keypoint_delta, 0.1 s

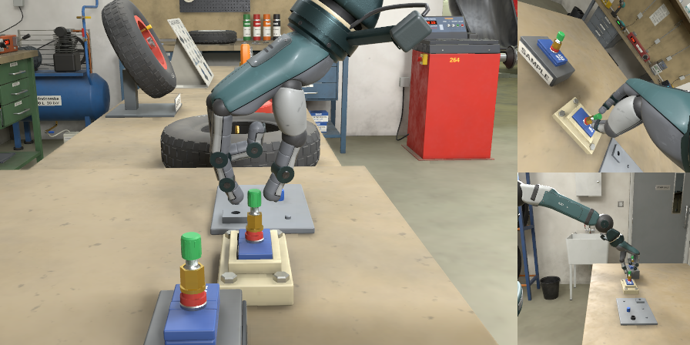R -5 154 510, -2 100 7, -99 -1 -16, 8, tips 15 31 124, 15 63 126, 7 44 67. Camera 240, 0 26 96, 100 1 0

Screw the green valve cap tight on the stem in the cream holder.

R523508469456483570456483546t500500500i500499500m500500502
